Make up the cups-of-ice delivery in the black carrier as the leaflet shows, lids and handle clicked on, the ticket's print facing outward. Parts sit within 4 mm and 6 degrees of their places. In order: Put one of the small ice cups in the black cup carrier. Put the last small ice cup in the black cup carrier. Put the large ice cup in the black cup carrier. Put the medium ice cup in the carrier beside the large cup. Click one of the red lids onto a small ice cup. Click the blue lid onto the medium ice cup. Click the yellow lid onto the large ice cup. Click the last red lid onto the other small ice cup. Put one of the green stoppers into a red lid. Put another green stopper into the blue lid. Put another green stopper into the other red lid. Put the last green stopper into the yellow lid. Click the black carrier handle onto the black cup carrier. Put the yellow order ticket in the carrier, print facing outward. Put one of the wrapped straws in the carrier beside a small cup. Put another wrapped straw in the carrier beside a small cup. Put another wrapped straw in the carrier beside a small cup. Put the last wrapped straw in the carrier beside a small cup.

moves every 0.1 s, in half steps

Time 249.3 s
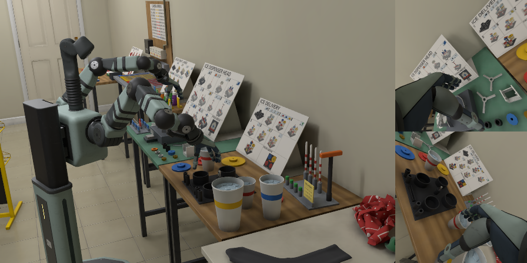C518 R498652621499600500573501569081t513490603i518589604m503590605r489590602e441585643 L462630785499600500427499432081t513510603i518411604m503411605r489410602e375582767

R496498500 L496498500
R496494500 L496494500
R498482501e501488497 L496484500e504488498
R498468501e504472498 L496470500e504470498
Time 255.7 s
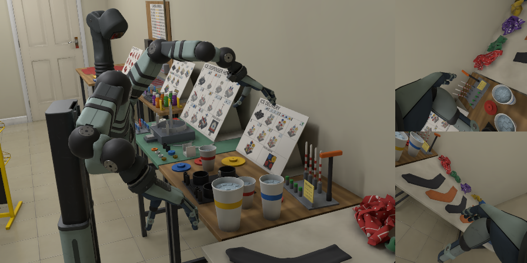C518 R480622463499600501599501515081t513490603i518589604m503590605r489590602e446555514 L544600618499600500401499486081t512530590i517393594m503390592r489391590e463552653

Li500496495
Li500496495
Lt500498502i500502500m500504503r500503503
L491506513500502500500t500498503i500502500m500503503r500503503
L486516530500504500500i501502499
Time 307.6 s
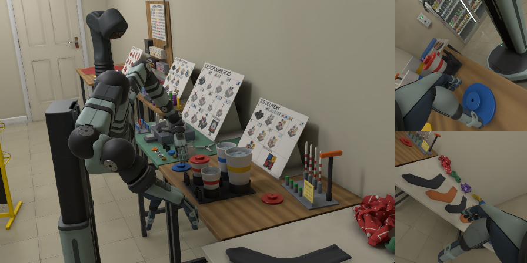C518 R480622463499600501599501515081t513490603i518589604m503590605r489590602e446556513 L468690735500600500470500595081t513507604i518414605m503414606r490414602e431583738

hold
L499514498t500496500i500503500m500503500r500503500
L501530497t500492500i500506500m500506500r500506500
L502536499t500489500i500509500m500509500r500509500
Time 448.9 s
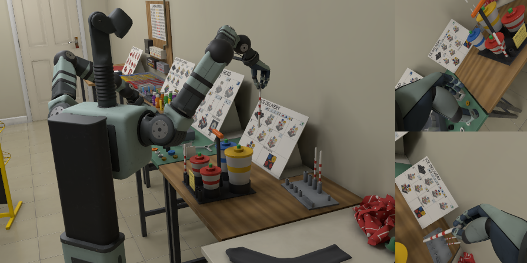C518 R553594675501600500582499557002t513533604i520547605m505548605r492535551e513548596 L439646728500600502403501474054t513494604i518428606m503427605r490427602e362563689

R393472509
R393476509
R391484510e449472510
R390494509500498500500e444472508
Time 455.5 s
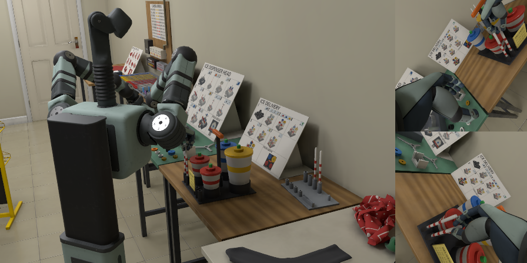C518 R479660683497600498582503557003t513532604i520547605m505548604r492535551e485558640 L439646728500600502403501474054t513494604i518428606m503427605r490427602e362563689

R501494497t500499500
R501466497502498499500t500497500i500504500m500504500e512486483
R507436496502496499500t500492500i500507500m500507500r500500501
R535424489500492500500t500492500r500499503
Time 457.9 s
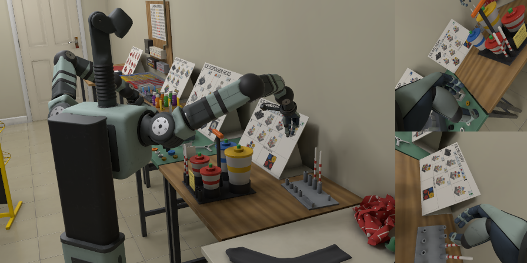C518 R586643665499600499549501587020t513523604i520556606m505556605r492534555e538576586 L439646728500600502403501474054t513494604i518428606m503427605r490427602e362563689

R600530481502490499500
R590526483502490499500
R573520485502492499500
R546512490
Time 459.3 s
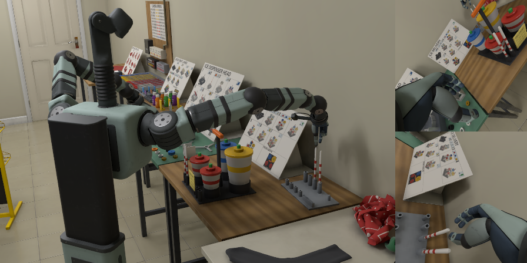C518 R610650660500600500542500591020t513523604i520556606m505556605r492534555e541589601 L439646728500600502403501474054t513494604i518428606m503427605r490427602e362563689

R493496499
hold
hold
R494508496
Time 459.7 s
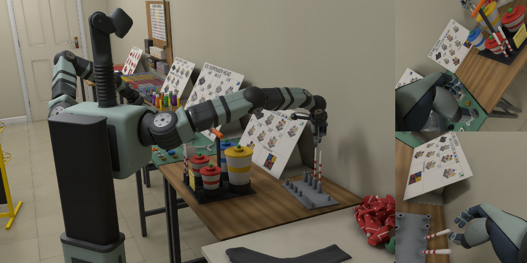C518 R610650661500600500542500591020t513523604i520556606m505556605r492534555e541589600 L439646728500600502403501474054t513494604i518428606m503427605r490427602e362563689

R489520496
R492532497
R495536498
R497528499
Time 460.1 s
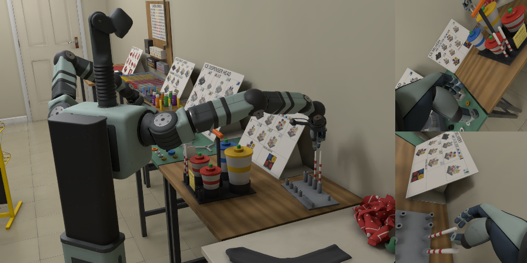C518 R609656660500600500542500591020t513523604i520556606m505556605r492534555e541591600 L439646728500600502403501474054t513494604i518428606m503427605r490427602e362563689

R497512499
hold
hold
hold
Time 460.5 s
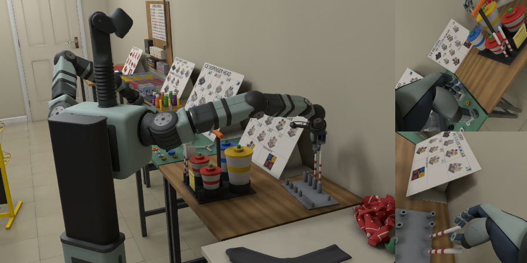C518 R609658660500600500542500591020t513523604i520556606m505556605r492534555e542592600 L439646728500600502403501474054t513494604i518428606m503427605r490427602e362563689

hold
hold
R496500497t500503500i500495500m500496500
R496502497500502500500t500505500i500493500m500495500
Ri500493499m500495500
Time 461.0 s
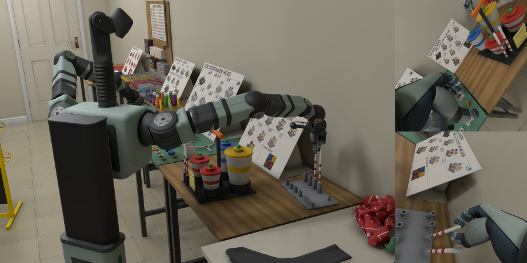C518 R609659660500600500542500591015t513525604i520552606m505553605r492534555e542592600 L439646728500600502403501474054t513494604i518428606m503427605r490427602e362563689

Rt500504500i500494499m500495500
Rt500504500m500495500
Rt500504500
Rt500501499m500499499
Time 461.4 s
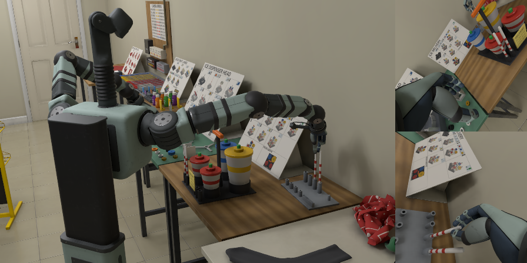C518 R609659660500600500542500591005t513530604i520546605m505547605r492534555e542592600 L439646728500600502403501474054t513494604i518428606m503427605r490427602e362563689

Rt500504499i499498500m500498499r500500498
hold
Rr500500497
Ri500498499
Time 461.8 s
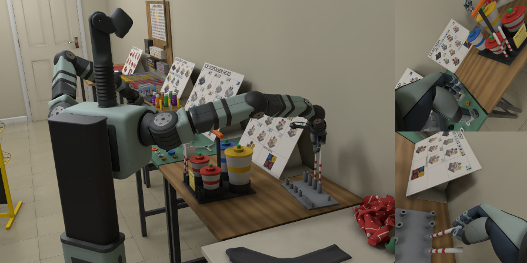C518 R609659660500600500542500591003t513531604i520546605m505547605r492534553e542592600 L439646728500600502403501474054t513494604i518428606m503427605r490427602e362563689

Rm500498499r500501498
hold
hold
R495474498
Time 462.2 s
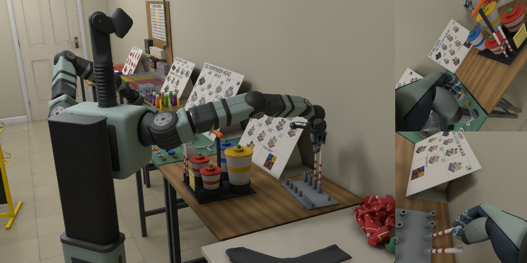C518 R609659660500600500542500591002t513531604i520545605m506546605r492535551e542592600 L439646728500600502403501474054t513494604i518428606m503427605r490427602e362563689

R495448498
R495432498
R495430498500498500500
R495424498500494500500
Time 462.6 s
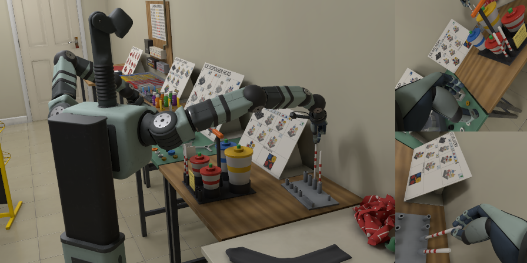C518 R609647660500600500542500591002t513531604i520545605m506546605r492535551e540586599 L439646728500600502403501474054t513494604i518428606m503427605r490427602e362563689

R490422498500488500500
R470422497500478500500
R446424496500468500500
R419438491500464500500e485452456
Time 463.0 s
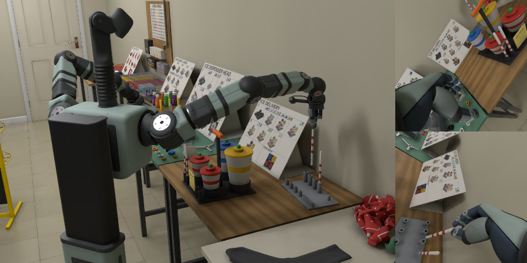C518 R604631660500600500528500596002t513531604i520545605m506546605r492535551e537578597 L440646728500600502403500474054t513494604i518428606m503427605r490427602e362563689

R398456489500466500500e484454438
R391466488500466500500
R391468488499466498500
R392470490498466501500
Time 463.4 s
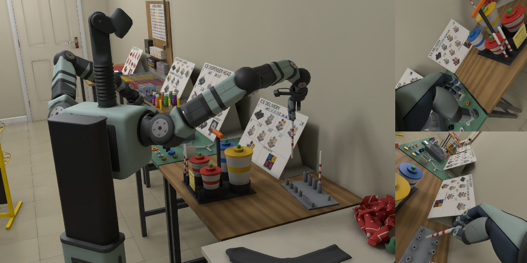C518 R583623658501600501503499600002t513531604i520545605m506546605r492535551e534569583 L439646728500600502403501474054t513494604i518428606m503427605r490427602e362563689

R390470491498466501500
R390470491498466501500e486488460
R390470491500466500500e505516466
R392468490501466502500e517534476
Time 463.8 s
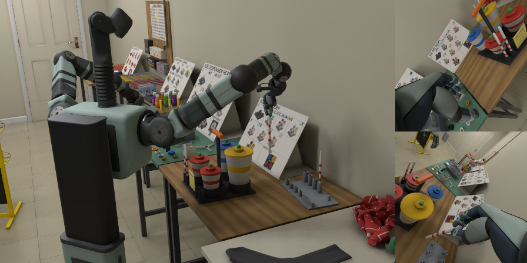C518 R560617656501600501478499598002t513531604i520545605m506546605r492535551e531567573 L439646728500600502403501474054t513494604i518428606m503427605r490427602e362563689

R393470487498466501500e515532486
R391472488498468501500e510520493
R390474491498468501500e508516498
R388478492501466502500e512518505
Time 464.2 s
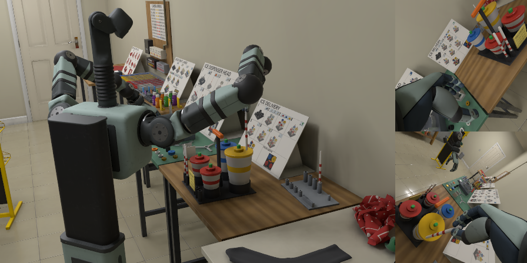C518 R537611654501600501455500589002t513531604i520545605m506546605r492535551e534573570 L440646728500600502403501475054t513494604i518428606m503427605r490427602e362563689

R388488492501464502500e514522511
R390498491498466501500e514520515
R390508491498466501500e512518519
R390516491501466502500e512518519
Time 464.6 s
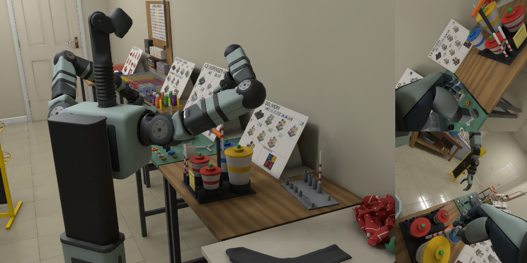C518 R514610652501600500434500575002t513531604i520545605m506546605r492535551e537577572 L439646728500600502403501475054t513494604i518428606m503427605r490427602e362563689

R395526492501464502500e510512520
R407544493501464502500
R421562495500462500500
R445580497500462500500
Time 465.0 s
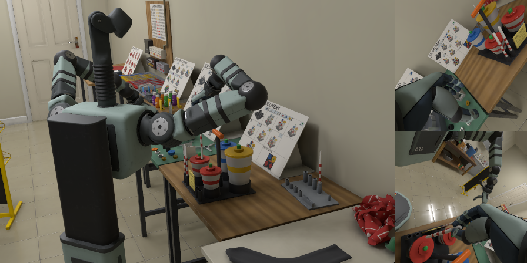C518 R494619651501600500416500555002t513531604i520545605m506546605r492535551e538579576 L439646728500600502403501474054t513494604i518428606m503427605r490427602e362563689

R466594499499462503500
R482600500499466503500
R493594499500470500500
R498570496502478499500
